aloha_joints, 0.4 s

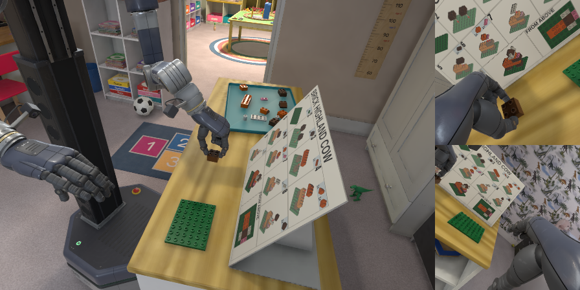R joints 107 87 -147 125 -76 -22 130, 345 -278 927, 43 8 -90, 85 30 44, 96, tips 15 -12 123, 21 106 124, 4 106 125, -13 107 122, -28 104 102. L joints -12 13 -26 96 -24 -85 51, 461 43 857, 1 1 -100, -97 -26 -1, 14, tips 15 -27 124, 15 -68 125, 6 -45 63, -10 -43 56, -22 -42 50. Torso joints 629. Base. Camera 717 -455 1311, -35 71 -61, 88 48 6
[-0.213, 0.229, -0.456, 1.677, -0.416, -1.479, 0.891, 0.15, 0.015, -0.027, 0.124, 0.015, -0.068, 0.125, 0.006, -0.045, 0.063, -0.010, -0.043, 0.056, -0.022, -0.042, 0.050, 1.866, 1.517, -2.559, 2.183, -1.324, -0.381, 2.264, 1.00, 0.015, -0.012, 0.123, 0.021, 0.106, 0.124, 0.004, 0.106, 0.125, -0.013, 0.107, 0.122, -0.028, 0.104, 0.102, 0.629, 0.000, 0.000, 0.000]

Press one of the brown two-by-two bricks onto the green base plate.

[-0.416, 0.516, -0.536, 1.328, -0.348, -1.529, 1.183, 0.00, 0.017, -0.046, 0.119, 0.018, -0.049, 0.120, 0.006, -0.045, 0.063, -0.010, -0.042, 0.056, -0.022, -0.042, 0.050, 1.868, 1.518, -2.560, 2.184, -1.327, -0.380, 2.265, 1.00, 0.015, -0.012, 0.123, 0.021, 0.106, 0.124, 0.004, 0.106, 0.125, -0.013, 0.107, 0.122, -0.028, 0.104, 0.102, 0.629, 0.000, 0.000, 0.000]
